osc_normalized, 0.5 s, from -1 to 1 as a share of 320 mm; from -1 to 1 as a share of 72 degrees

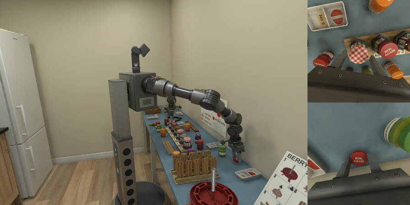R 486 -614 24, 12 -4 -99, 30 95 0, 48. L 447 115 100, 0 0 -100, -64 -77 0, 68. Base. Camera -492 -1348 692, 44 87 -22, 89 -46 -5

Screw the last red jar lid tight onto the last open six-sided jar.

[-0.096, 0.117, 0.236, 0.004, 0.001, 0.447, 0.34, 0.041, 0.257, 0.186, 0.003, 0.001, 0.019, -0.24, 0.000, 0.000, 0.000]
